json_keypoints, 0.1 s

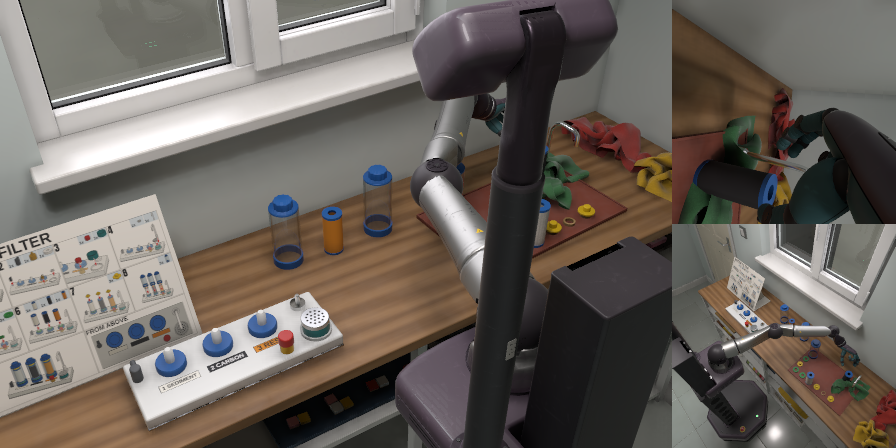R 639 -512 937, -49 -51 -71, 72 -69 -1, 58, tips 15 11 125, 24 83 125, 6 83 125, -10 40 66, -22 39 60. Base. Camera -507 595 1868, 70 -37 -61, -49 -87 -4
{"arm": {"points": [698.2, -450.9, 1022.1, 611.3, -484.9, 937.3, 667.4, -538.5, 936.8], "thumb": [15.1, 10.6, 124.6], "index": [23.5, 83.3, 125.4], "middle": [6.1, 83.2, 125.3], "ring": [-9.9, 40.1, 66.2], "little": [-21.5, 39.0, 59.9]}, "base": [0.0, 0.0, 0.000]}

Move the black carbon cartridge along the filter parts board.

{"arm": {"points": [699.6, -454.2, 1020.2, 612.5, -488.0, 935.6, 668.2, -541.7, 935.0], "thumb": [15.3, 10.4, 124.6], "index": [23.5, 82.6, 125.4], "middle": [6.2, 83.4, 125.4], "ring": [-9.9, 40.1, 66.3], "little": [-21.3, 39.0, 60.0]}, "base": [0.0, -0.1, 0.000]}
